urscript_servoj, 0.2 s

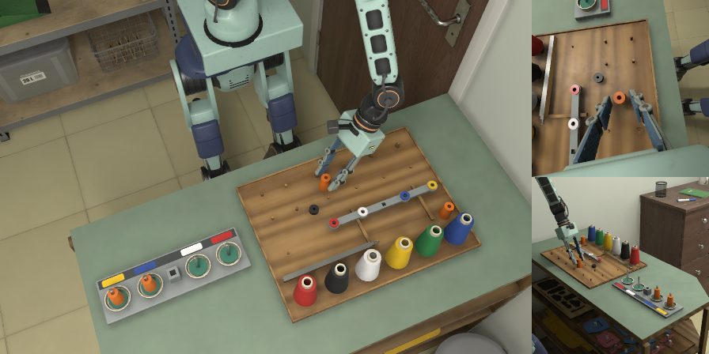R joints -36 42 -8 113 -33 39 -43, 443 87 53, 8 -45 -89, -98 -18 0, 40. Torso joints 407. Base. Camera 993 -283 1221, -45 17 -87, 38 93 -2
servoj([-0.6196, 0.7393, -0.1473, 1.9743, -0.5713, 0.6740, -0.7581])
rq_move(180)
set_torso([0.407])
set_base([0.000, 0.000, 0.0000])

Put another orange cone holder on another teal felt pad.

rq_move(219)
set_base([0.000, 0.000, 0.0003])
